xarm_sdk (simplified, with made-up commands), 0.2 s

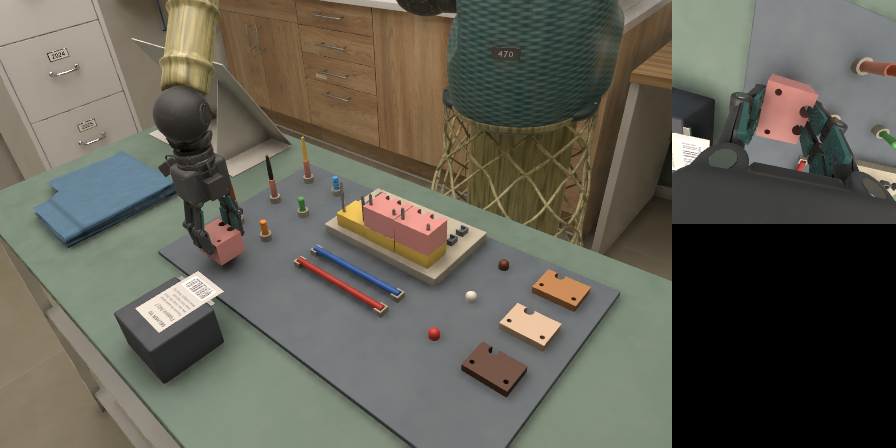R 787 -371 77, 0 1 -100, -95 30 0, 54. Base. Camera 1342 215 618, -70 -42 -58, -45 89 -10
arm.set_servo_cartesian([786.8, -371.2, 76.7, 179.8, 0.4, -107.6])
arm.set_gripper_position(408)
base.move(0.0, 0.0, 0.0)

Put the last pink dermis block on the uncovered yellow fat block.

arm.set_servo_cartesian([760.7, -338.2, 102.0, 179.7, 0.2, -107.5])
arm.set_gripper_position(333)
base.move(0.1, 0.0, 0.0)
